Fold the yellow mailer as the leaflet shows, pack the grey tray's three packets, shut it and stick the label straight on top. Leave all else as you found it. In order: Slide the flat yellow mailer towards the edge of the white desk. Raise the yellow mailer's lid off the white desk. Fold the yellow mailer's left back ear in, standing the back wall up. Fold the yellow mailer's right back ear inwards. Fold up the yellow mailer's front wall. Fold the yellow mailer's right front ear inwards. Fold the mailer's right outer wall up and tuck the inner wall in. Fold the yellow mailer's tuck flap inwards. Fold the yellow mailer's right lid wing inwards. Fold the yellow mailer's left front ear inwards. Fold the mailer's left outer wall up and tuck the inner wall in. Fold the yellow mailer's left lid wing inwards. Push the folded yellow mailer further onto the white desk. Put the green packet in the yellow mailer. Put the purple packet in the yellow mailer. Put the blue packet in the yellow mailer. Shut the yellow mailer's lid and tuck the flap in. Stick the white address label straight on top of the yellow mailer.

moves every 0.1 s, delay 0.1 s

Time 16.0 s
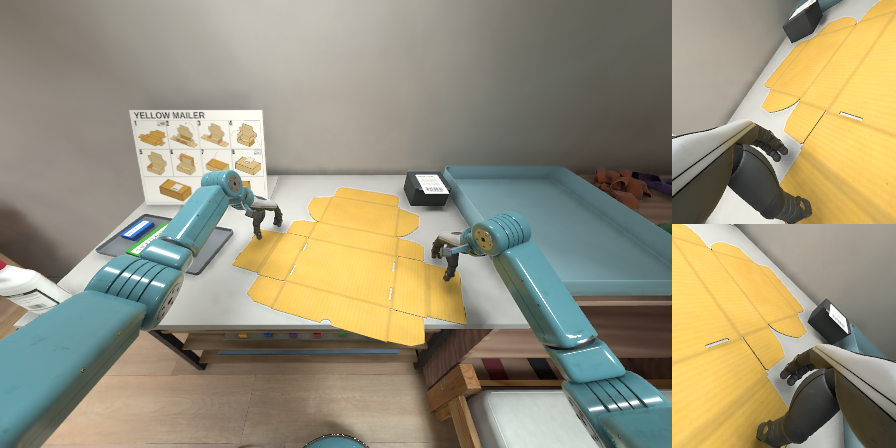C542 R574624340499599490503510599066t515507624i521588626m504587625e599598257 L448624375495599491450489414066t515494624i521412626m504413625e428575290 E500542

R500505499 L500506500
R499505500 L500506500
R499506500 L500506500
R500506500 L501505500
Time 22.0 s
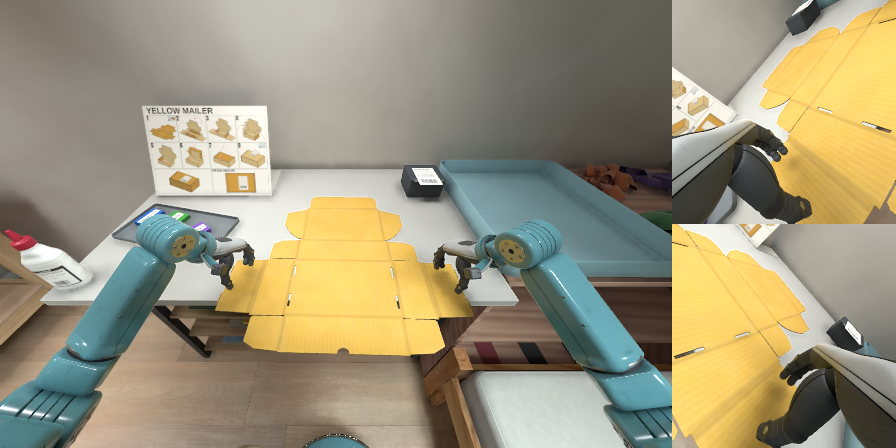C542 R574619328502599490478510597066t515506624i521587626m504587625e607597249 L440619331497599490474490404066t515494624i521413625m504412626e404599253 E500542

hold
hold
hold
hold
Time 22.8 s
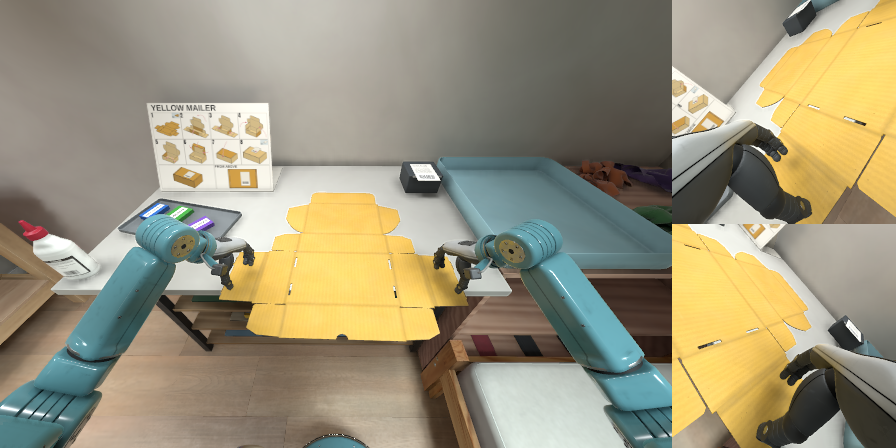C542 R574620328502599490478510597066t515506624i521587626m504587625e607596250 L440619330497599490474490404066t515494624i521413625m504412626e404599254 E500542

R459496488513482497500 L501500520500485479500
R450496486516479497500 L501500525499482474500
R452496486516479498500 L501500526498482474500
R454497485515479499500 L502500527498483474500
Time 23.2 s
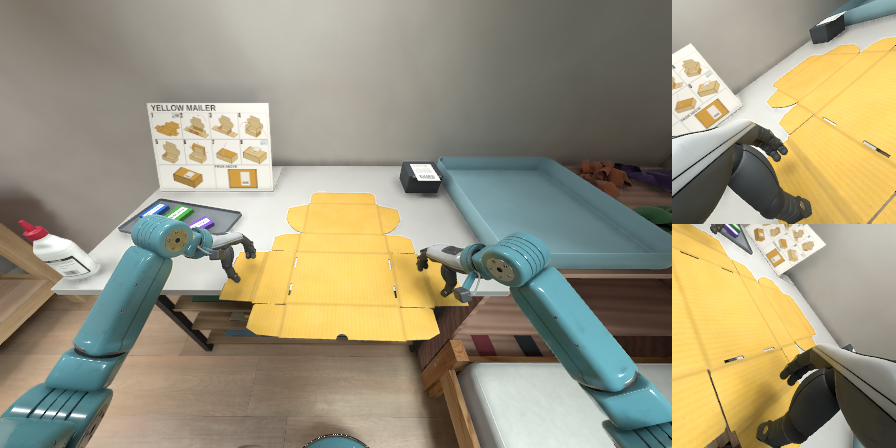C542 R558618324506599509456495590066t515506624i521587626m504587625e605600245 L442619339528596491492493401066t515494624i521413625m504412626e410601256 E500542

R455497484515480499500 L502499526497483473500
R456497484515481500500 L502499526495484473500
R458498484515482501500 L502499527494485473500
R460499484515482502500 L503499527493485474500
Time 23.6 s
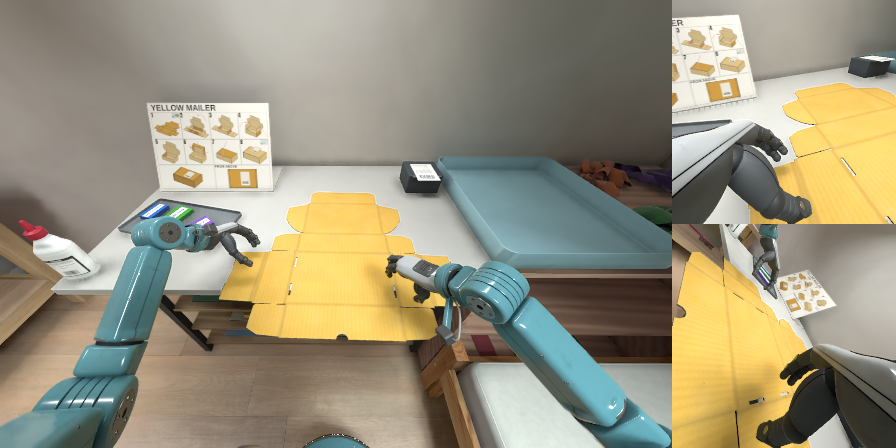C542 R541617319503596529435480573066t515506624i521587626m504587625e603602241 L444618349560580496510488401066t515494624i521413625m504412626e415602259 E500542

R461500485515483502500 L503499526492485474500
R464500486514485502500 L503499526492487475500
R468501486513486502500 L503499525491488477500
R473502488511488503500 L503498523491489479500
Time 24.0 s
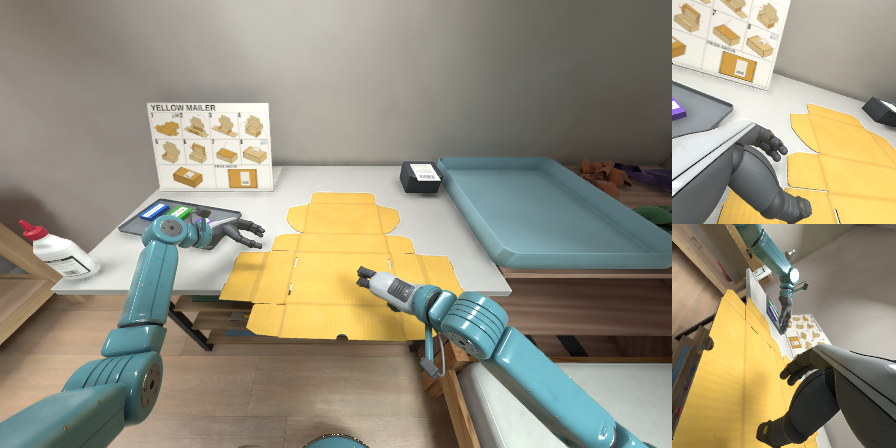C542 R522616313490586551419463546066t515506624i521587626m504587625e600605235 L447617362588547505522468408066t515494624i521413625m504412626e423599268 E500542

R478503490509490503500 L504498521491491481500
R482503492507492502500 L503499518491493484500e500488514
R485504494506494502500 L503499516492494486500e498488513
R489504496504495501500 L502499514493494488500
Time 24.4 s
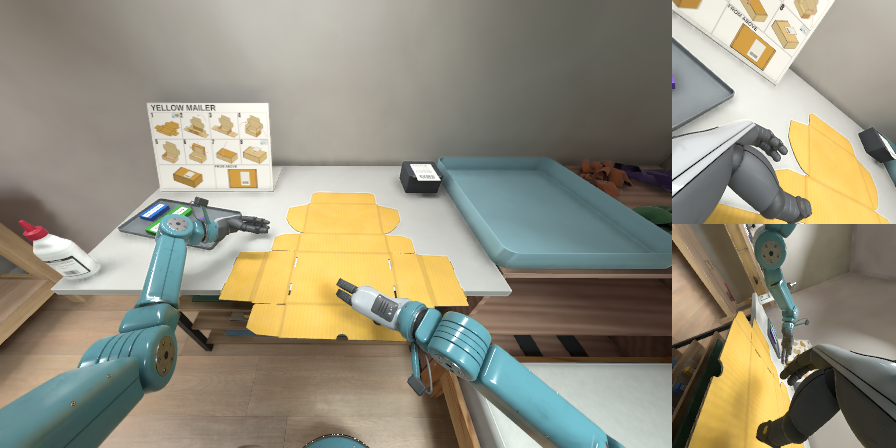C542 R513617309480579558415456531066t515506624i521587626m504587625e600606234 L448615370596525510522451415066t515494624i521413625m504412626e425596273 E500542

R494505497503497501500 L505500512494496491500
R498510499 L506501510494497493500
R499516499 L506501509494498495500
R499518500 L507503508493498497500
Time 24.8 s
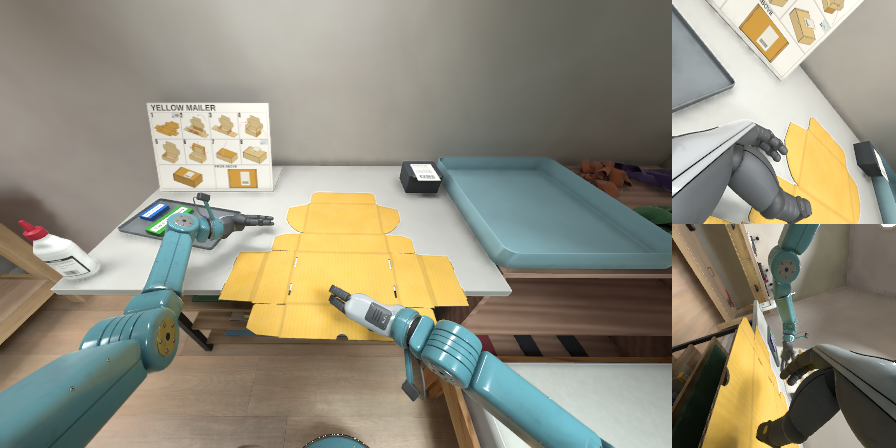C542 R510620308476575561415454525066t515506624i521587626m504587625e599606232 L450615375598511515519439423066t515494624i521413625m504412626e426590279 E500542

R500519500 L509504507493499500500
R501517501 L512505506493499501500
R501515502 L512506504493500502500
R500510501 L507505502495500502500
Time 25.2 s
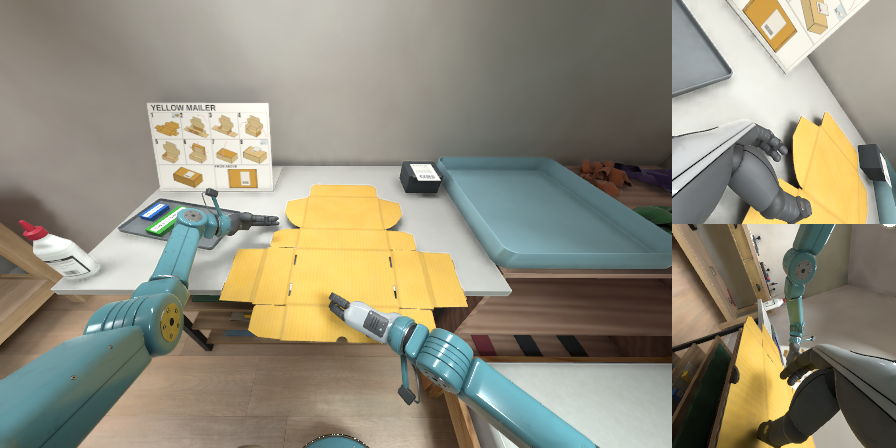C542 R510627309477576561415454525065t515507624i521587626m504587625e599607231 L455616378598512515519431430066t515494624i521413625m504412626e428586283 E500542

Rt500498500
L500500500
R500500500
Rt501498500
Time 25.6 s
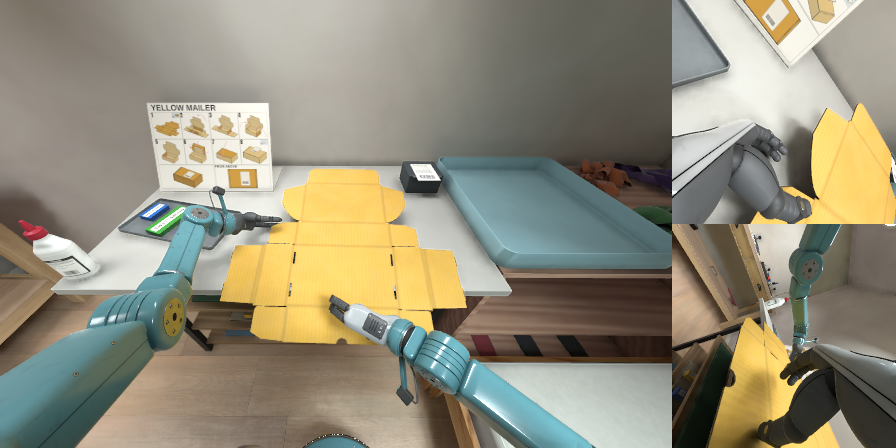C542 R510629309477576561415454525065t514507624i521587626m504587625e599607230 L456617379598514515520430432066t515494624i521413625m504412626e428586283 E500542

L509500501
L524500502
Rt501498500 L535500502
L537500502
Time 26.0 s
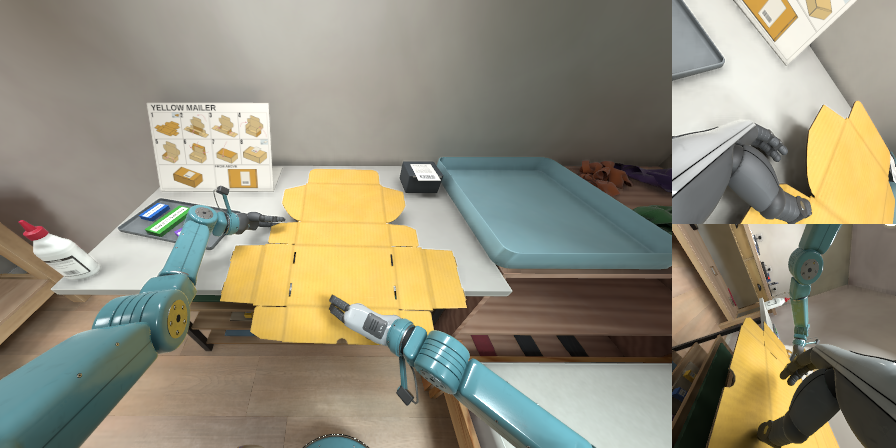C542 R510629309477576561415454525065t515507624i521587626m504587625e599607230 L460617379598514515520430432066t515494624i521413625m504412626e431587283 E500542

Rt501497500 L535498502
L533495501
R500495500 L525495501
R500486500 L514496500
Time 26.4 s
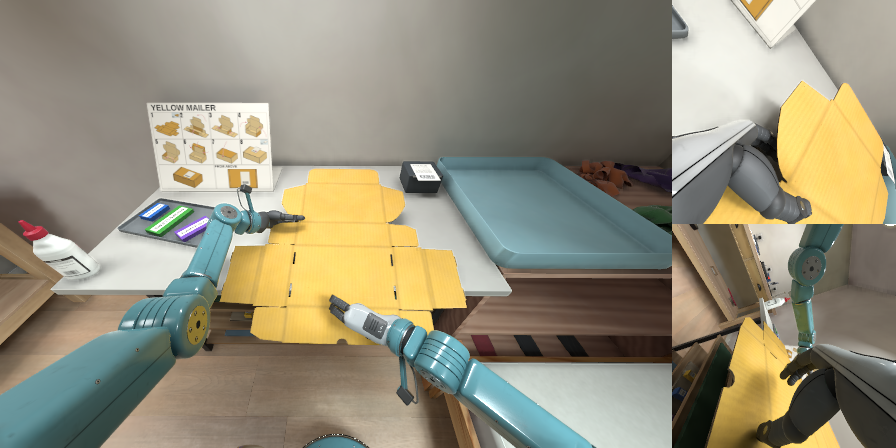C542 R510629309477576561415454525067t515506624i521587626m504587625e599607230 L475616380598514515520430432066t515494624i521413625m504412626e438588282 E500542

R500481502t500500501
R500480503500499499500t500501500 L501499500i500500501
R502485510499499494500t499502500
R505493521498499488500
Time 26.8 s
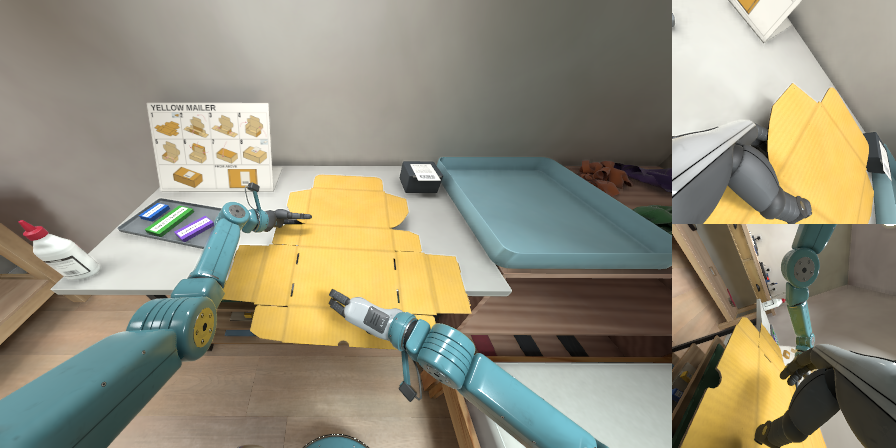C542 R510621310477576561414455524067t516505625i521587626m504587625e600606236 L479615380598514515520430432066t515494624i521412625m504412626e440589282 E500542

R505498530498498483500 Li500501500
R506500534497497481500e491489547
R506501534496497482500
R505503533497497483500
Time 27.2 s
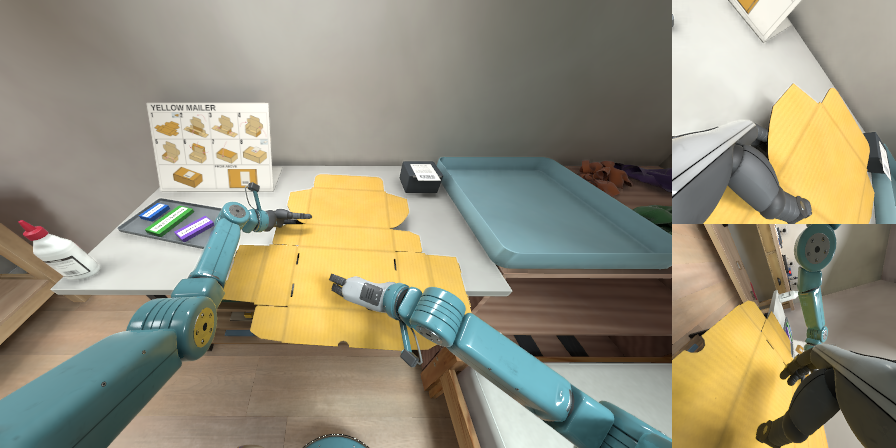C542 R513621320493581558406475523066t515506624i521587626m504587625e598603249 L479615380598514515520430432066t515494624i521413626m504412626e440589282 E500542

R503507525498497486500
R502511513499498492500
R501516504
R500521500
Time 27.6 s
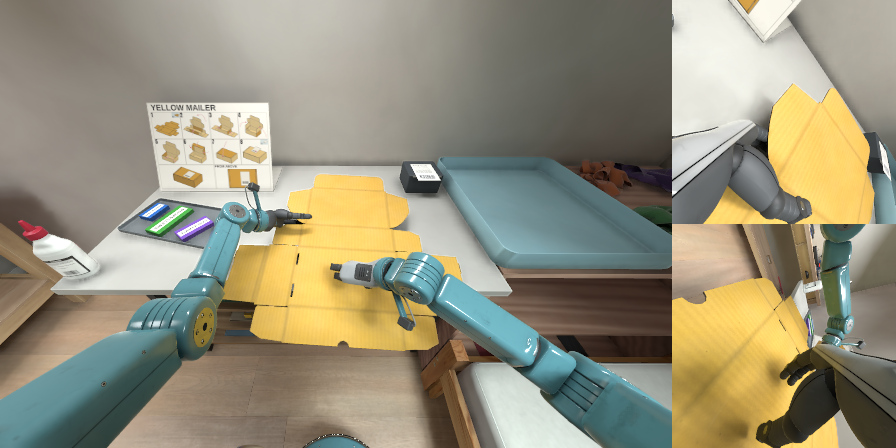C542 R515625331507583555402495520066t515506624i521587626m504587625e594599261 L479615380598514515520430432066t515494624i521413626m504412626e440589282 E500542

R500518499 Li501500500
R501514499i501502500
R502513500498500499500t502501500
Rt504501500
